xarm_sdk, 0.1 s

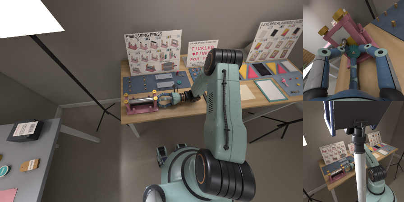R 380 105 47, 1 100 -6, 38 -6 -92, 28, tips 0 -21 145, 19 11 146, -19 11 146. Base. Camera 37 202 694, 47 -7 -88, -14 -99 0
arm.set_servo_cartesian([380.2, 105.2, 46.5, -94.0, -22.3, 1.1])
arm.set_gripper_position(165)
arm.move_thumb(0.0, -21.1, 145.1)
arm.move_index(18.9, 11.0, 146.0)
arm.move_middle(-19.2, 11.5, 145.7)
base.move(0.0, 0.0, 0.0)

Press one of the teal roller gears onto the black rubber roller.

arm.set_servo_cartesian([380.6, 99.9, 46.5, -93.9, -22.3, 1.1])
arm.set_gripper_position(77)
arm.move_thumb(0.0, -6.8, 138.6)
arm.move_index(-0.5, -1.7, 135.0)
arm.move_middle(0.5, 0.9, 134.7)
base.move(0.0, -0.2, 0.0)
